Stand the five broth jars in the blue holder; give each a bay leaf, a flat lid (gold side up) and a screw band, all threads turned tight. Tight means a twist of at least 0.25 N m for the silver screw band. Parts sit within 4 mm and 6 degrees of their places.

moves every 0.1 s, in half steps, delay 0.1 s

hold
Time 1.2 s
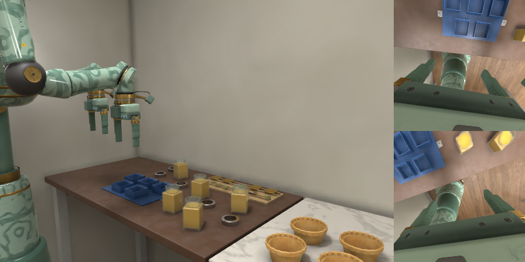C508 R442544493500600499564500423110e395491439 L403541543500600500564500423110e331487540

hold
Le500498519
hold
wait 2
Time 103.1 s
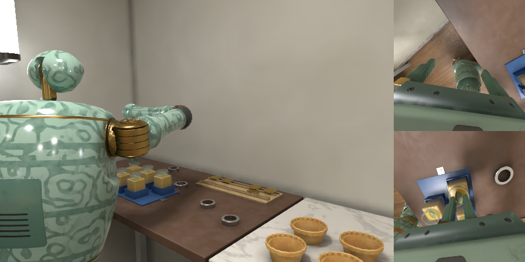C508 R428582585499600500569500572018e484527538 L338572574501600500600499494110e282541536

hold
R501500498
hold
hold
hold
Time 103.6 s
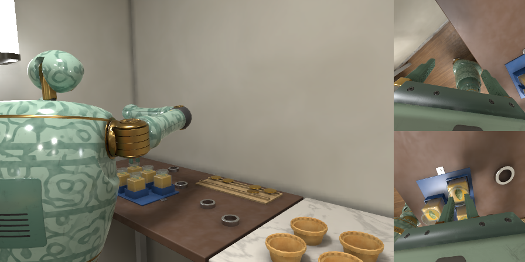C508 R428582585500600499569501572025e483527539 L338572574501600500600499494110e282541536

R510490499
R526482500
R557486500
R584496501
R599506503
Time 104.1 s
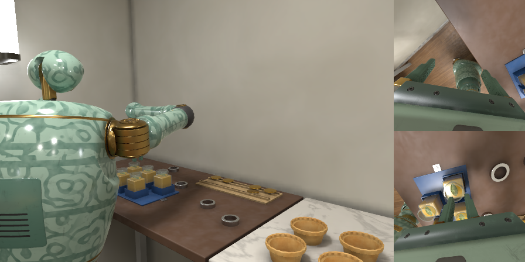C508 R434580585500600500569500572025e487526536 L338572574501600500600499494110e282541536

R604512503500500500535
R602516502
R605518502
R605518502501498498500
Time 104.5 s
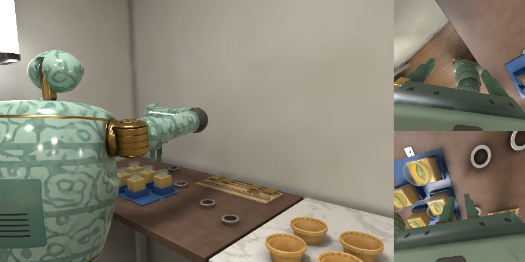C508 R455583585499600500569501572025e500530529 L338572574501600500600499494110e282541536

R605520502
R602518502
R602520502500500500500
R604518503
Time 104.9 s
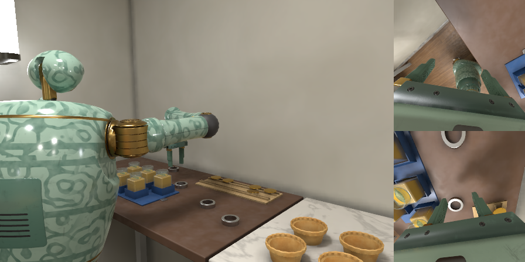C508 R478587586500600500569500573060e509534521 L338572574501600500600499494110e282541536

R604518503
R605520502
R602522502
R598524502
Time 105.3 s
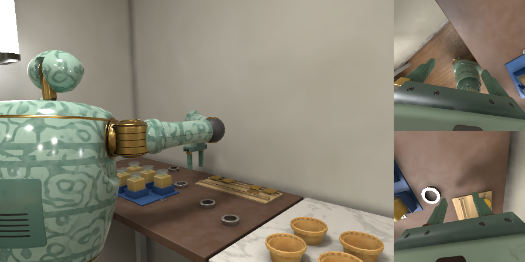C508 R500591586499600500569501573060e513537515 L338572574501600500600499494110e282541536

R589526504
R564526502
R537522502
R513512501
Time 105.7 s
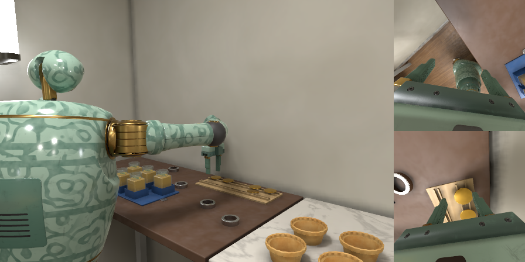C508 R519597587499600500569501573060e514540515 L338572574501600500600499494110e282541536

hold
hold
R498500499
hold
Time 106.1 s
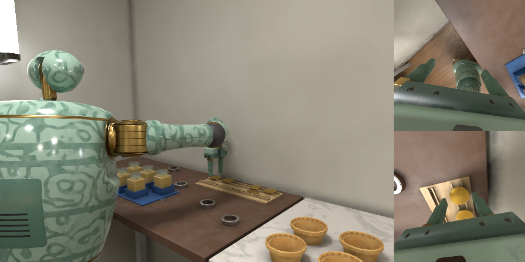C508 R520599587500600500569500573060e513541515 L338572574501600500600499494110e282541536

R501508498
R501516498502500501500
R500520500
R499518497
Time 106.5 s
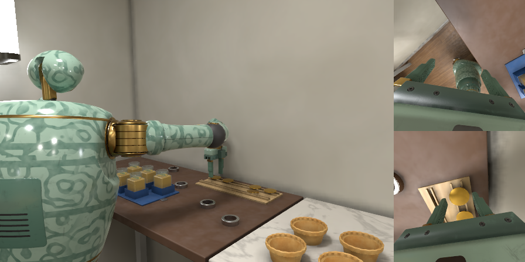C508 R520601587500600500569500573060e513542515 L338572574501600500600499494110e282541536

R498510499
hold
hold
R501498498500500500488
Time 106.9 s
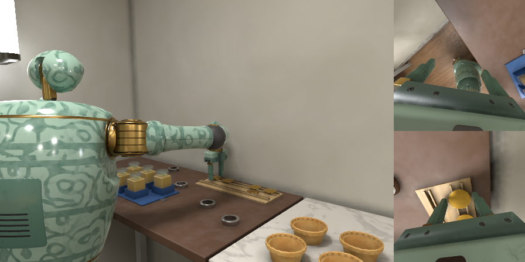C508 R520603587499600501569500573060e513543515 L338572574501600500600499494110e282541536

hold
hold
hold
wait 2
R494484499
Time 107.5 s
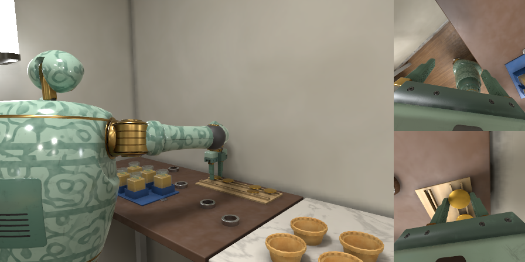C508 R521603587499600501569500573049e513543515 L338572574501600500600499494110e282541536

R484468499
R456454499
R429448496
R411454496
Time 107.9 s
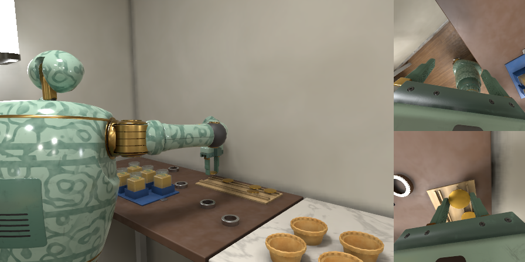C508 R514596587499600501569500573049e514541514 L338572574500600500600500494110e282541536

R399464496e495476508
R394472496
R393476495
R392478496
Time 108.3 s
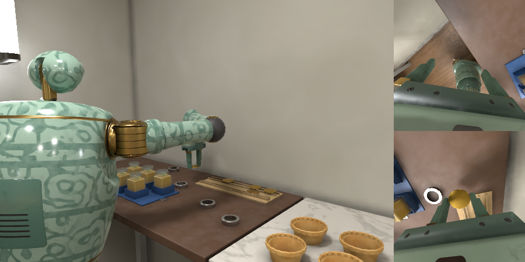C508 R493589586500600501569499573049e513536516 L338572574500600500600500494110e282541536

R392478496
R392478496
R392478496
R392476496
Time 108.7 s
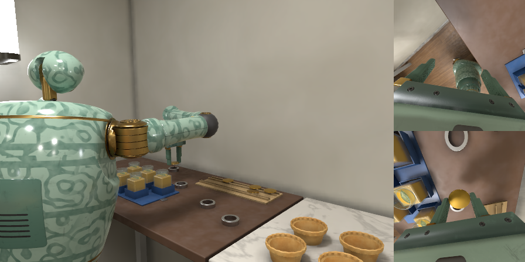C508 R470584586500600501569500573049e507533522 L338572574500600500600500494110e282541536

R393478495
R394478496
R394480496498500499500
R396484497
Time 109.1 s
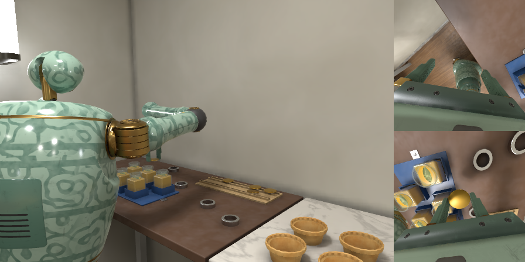C508 R447580585500600501569500573049e497529531 L338572574500600500600500494110e282541536

R402490498
R428500498
R454508498
R480508497
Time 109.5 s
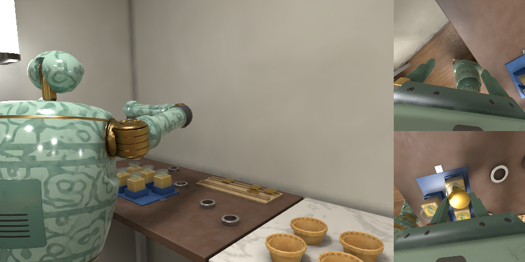C508 R429579585501600500569500573049e484526538 L338572574501600500600499494110e282541536

hold
hold
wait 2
R500504500
R498512499501500503500
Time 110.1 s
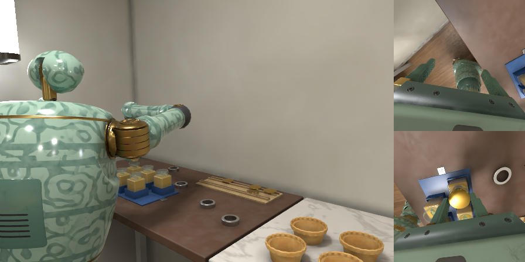C508 R427580585500600500569500573049e483526539 L338572574501600500600499494110e282541536

R498514499
R499512497500500500510
R501508498
hold
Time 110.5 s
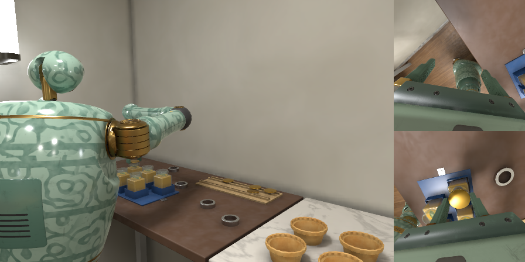C508 R427582585499600500569501573058e483528539 L338572574501600500600499494110e282541536

hold
hold
hold
R506484499
R518470497
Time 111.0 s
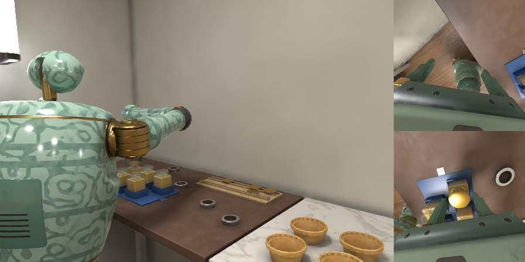C508 R427583585500600500569500573059e483528539 L338572574501600500600499494110e282541536

R551468494
R584476491
R603492489
R608506489
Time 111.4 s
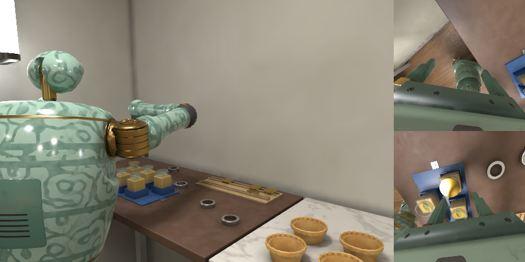C508 R437577584500600500569500573059e490526535 L338572574501600500600499494110e282541536

R608514489
R609516488
R611516489
R611516489
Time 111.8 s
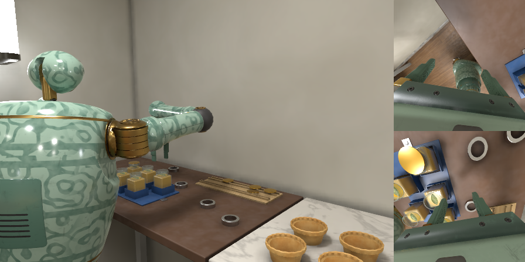C508 R460579582499600500569500573059e505529524 L338572574501600500600499494110e282541536

R608516489
R610518490
R610518490
R608516489
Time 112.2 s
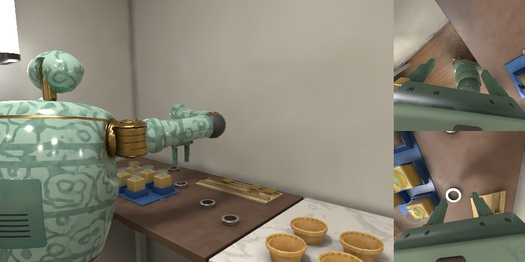C508 R484583579499600500569500573059e514533514 L338572574501600500600499494110e282541536

R610516490
R608516489
R610520490
R608524489
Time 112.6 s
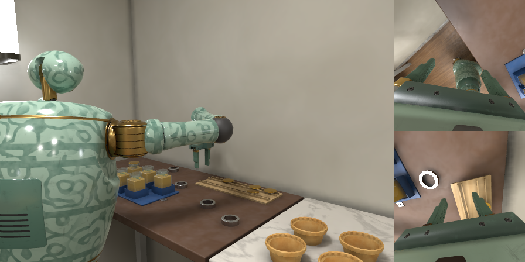C508 R507587577499600500569501573059e520536506 L338572574501600500600499494110e282541536

R601532490
R590538492
R560540495
R532536498
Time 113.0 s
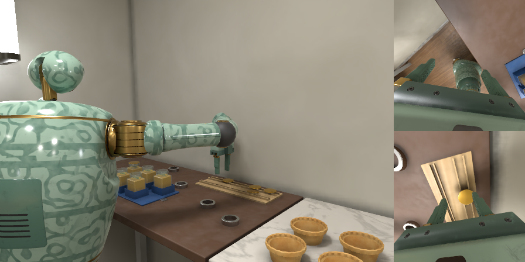C508 R529594575499600500569501573059e521539503 L338572574501600500600499494110e282541536

R510520499
hold
hold
hold
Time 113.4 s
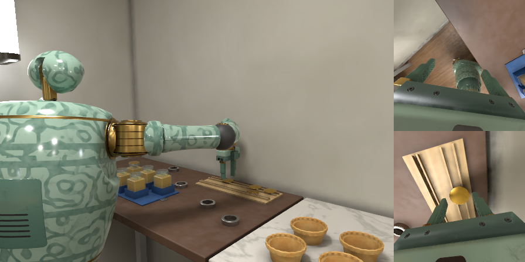C508 R533599575499600500569500573059e521541504 L338572574501600500600499494110e282541536

R500506500
R500514500
R500520500
R498518499
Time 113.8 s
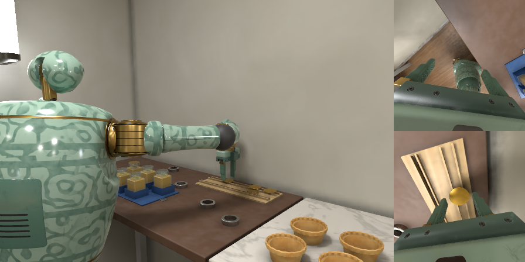C508 R533600575500600500569500573059e521541504 L338572574501600500600499494110e282541536

R498510499
hold
hold
R500498500500500500489
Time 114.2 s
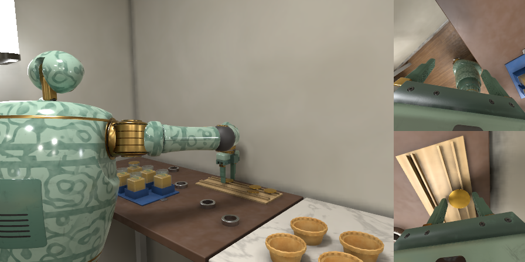C508 R533603575500600500569500573059e520542504 L338572574501600500600499494110e282541536

hold
hold
hold
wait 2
R498482499
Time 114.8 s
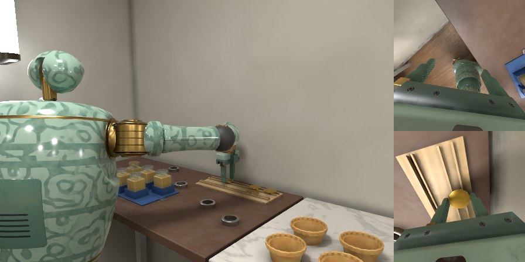C508 R533603575500600500569500573049e520542504 L338572574501600500600499494110e282541536

R492462497
R475436494e508470491
R456422491
R429426489
